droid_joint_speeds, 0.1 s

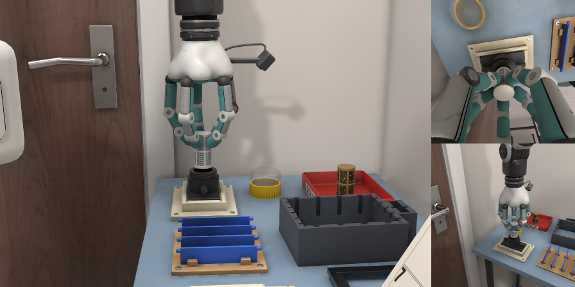R joints -10 40 98 0 42 -146, 612 95 112, 0 0 -100, -91 41 0, 22, tips 0 -19 146, 19 -6 146, 12 16 146, -11 15 147, -18 -5 146. Torso joints 728. Camera -43 -414 307, 78 58 -24, 59 -81 -1

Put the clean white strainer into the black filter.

[-0.01, 0.10, -0.01, 0.00, -0.09, 0.01, 0.95, 0.000, 0.000, 0.000, 0.000, 0.000, 0.000, 0.000, 0.000, 0.000, 0.000, 0.000, 0.000, 0.000, 0.000, 0.000, 0.000]
